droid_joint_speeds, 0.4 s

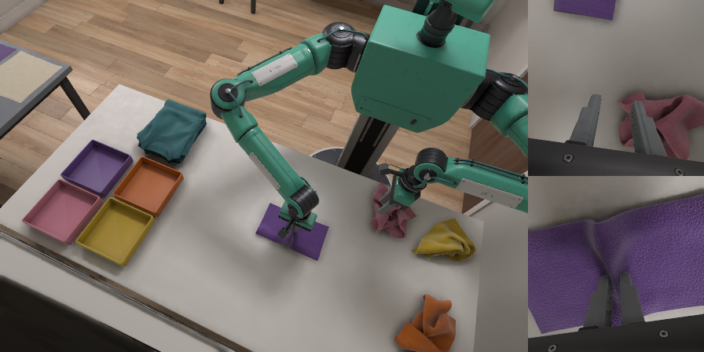R joints 84 37 -105 101 -99 73 -113, 562 -161 30, 0 0 -100, -2 -100 0, 9. L joints 98 37 -99 131 80 -73 7, 442 69 183, 18 -17 -97, -98 -4 -18, 32. Torso joints 611. Base. Camera 977 -132 1049, -47 -17 -86, -41 91 4

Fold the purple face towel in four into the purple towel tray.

[0.09, 0.03, 0.06, 0.06, 0.08, 0.10, 0.00, 0.94, 0.00, 0.00, 0.00, 0.00, 0.00, 0.00, 0.00, 0.71, 0.000, 0.000, 0.000, 0.000]
